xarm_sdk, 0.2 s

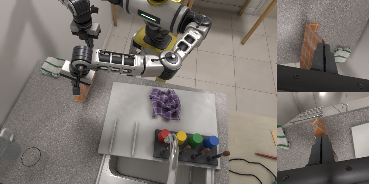R 343 -172 367, 0 0 -100, -34 94 0, 1. L 539 -97 366, 13 -36 -92, 31 -87 38, 2. Base. Camera 730 300 1011, -41 -22 -89, -52 85 3
right.set_servo_cartesian([343.1, -171.8, 367.4, -179.9, -0.1, -160.3])
right.set_gripper_position(11)
left.set_servo_cartesian([539.0, -96.5, 365.6, 157.4, 0.0, 19.8])
left.set_gripper_position(13)
base.move(0.0, 0.0, 0.0)

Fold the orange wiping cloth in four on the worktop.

right.set_servo_cartesian([338.7, -158.0, 353.4, -180.0, 0.0, -160.3])
right.set_gripper_position(9)
left.set_servo_cartesian([534.7, -83.0, 351.8, 159.5, 0.0, 19.8])
left.set_gripper_position(4)
